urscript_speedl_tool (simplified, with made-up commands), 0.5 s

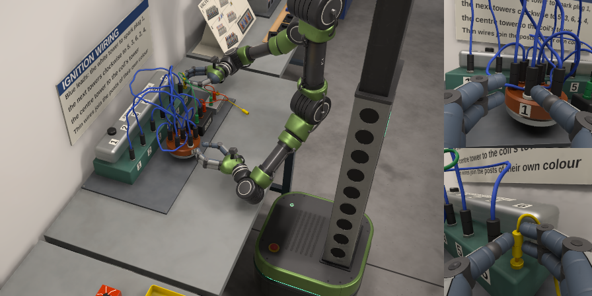R -142 1314 1810, -95 -2 -32, -31 -10 94, 6, tips 0 -13 145, 12 10 147, -12 10 147. L -71 1324 1413, -87 -16 47, 47 0 88, 28, tips 0 23 146, 12 -22 147, -12 -22 147. Base. Camera 1420, 0 68 73, 100 0 0

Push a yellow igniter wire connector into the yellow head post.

right: speedl(in_tool([-0.009, -0.001, -0.001, 0.00, 0.00, 0.00]), a=5)
right: rq_move(255)
right: set_thumb([0.000, 0.000, 0.000])
right: set_index([0.000, 0.000, 0.000])
right: set_middle([0.000, 0.000, 0.000])
left: speedl(in_tool([0.000, 0.000, 0.000, 0.00, 0.00, 0.00]), a=5)
left: rq_move(200)
left: set_thumb([0.000, 0.000, 0.000])
left: set_index([0.000, 0.000, 0.000])
left: set_middle([0.000, 0.000, 0.000])
set_base([0.000, 0.000, 0.000])
